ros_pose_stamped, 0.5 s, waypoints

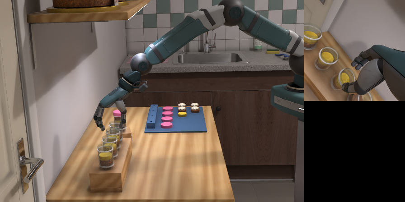R 755 -173 156, 0 0 -100, 97 -26 0, 49, tips 15 15 124, 21 79 126, 4 79 126. Base. Camera 1238 1236 643, -40 -88 -26, -91 42 -3
pose: {position: {x: 0.7553, y: -0.1732, z: 0.1564}, orientation: {x: 0.793, y: 0.609, z: -0.001, w: 0.002}}
gripper: {position: 0.0495}
thumb: {thumb_x: 0.0153, thumb_y: 0.0147, thumb_z: 0.1242}
index: {index_x: 0.0208, index_y: 0.0790, index_z: 0.1255}
middle: {middle_x: 0.0040, middle_y: 0.0794, middle_z: 0.1255}
base: {forward: 0.0000, left: 0.0000, turn_left: 0.000}

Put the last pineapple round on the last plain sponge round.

pose: {position: {x: 0.6822, y: -0.2204, z: 0.1754}, orientation: {x: 0.823, y: 0.568, z: -0.001, w: -0.002}}
gripper: {position: 0.0499}
thumb: {thumb_x: 0.0154, thumb_y: 0.0143, thumb_z: 0.1243}
index: {index_x: 0.0207, index_y: 0.0796, index_z: 0.1255}
middle: {middle_x: 0.0041, middle_y: 0.0800, middle_z: 0.1255}
base: {forward: 0.0001, left: 0.0000, turn_left: 0.000}
